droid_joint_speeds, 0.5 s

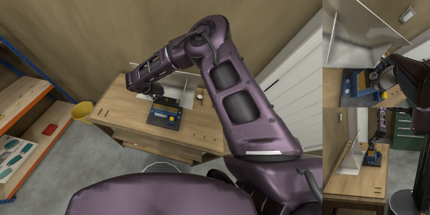R joints 107 -6 -129 90 86 -81 148, 487 26 193, 1 0 -100, 59 -81 1, 13, tips 5 22 104, 14 58 105, 5 37 54, -8 36 48, -19 35 44. Torso joints 786. Base. Head 0 57. Camera 121 -1 654, 54 0 -84, 0 -100 0

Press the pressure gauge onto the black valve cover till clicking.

[0.00, 0.00, 0.00, 0.00, 0.00, 0.00, 0.00, 0.80, 0.008, 0.004, 0.002, -0.001, -0.003, 0.001, 0.000, -0.002, 0.013, 0.000, -0.004, 0.011, 0.001, -0.003, 0.008, 0.000, 0.000, 0.000, 0.000, 0.00, 0.00]
